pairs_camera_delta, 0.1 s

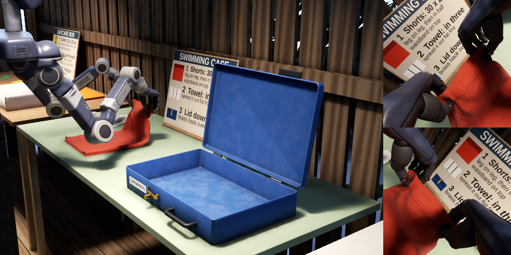R -194 -76 2252, 7 92 38, 54 -35 76, 0, tips 17 46 122, 22 61 127, 5 55 125, -13 50 121, -28 52 110. L -277 -109 2366, 12 94 31, -97 19 -18, 1, tips 17 -44 122, 22 -61 126, 4 -59 125, -13 -54 122, -28 -55 110. Base. Camera 716, -1 -96 -28

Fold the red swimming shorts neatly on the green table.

R: position x=-18 y=-11 z=-14 rotation rx=+1.5 ry=+0.4 rz=-1.4 thumb thumb_x=+2 thumb_y=+20 thumb_z=-10 index index_x=-2 index_y=-20 index_z=-7 middle middle_x=+0 middle_y=-7 middle_z=-3 ring ring_x=+0 ring_y=+0 ring_z=+0 little little_x=+0 little_y=+0 little_z=+0 | L: position x=-17 y=-11 z=-15 rotation rx=+0.5 ry=+1.0 rz=-1.7 grip=-1 thumb thumb_x=+1 thumb_y=-18 thumb_z=-8 index index_x=-2 index_y=+18 index_z=-7 middle middle_x=+0 middle_y=+7 middle_z=-3 ring ring_x=+0 ring_y=+1 ring_z=+0 little little_x=+0 little_y=-1 little_z=+0 | base forward=+0 left=+0 turn_left=+0.0
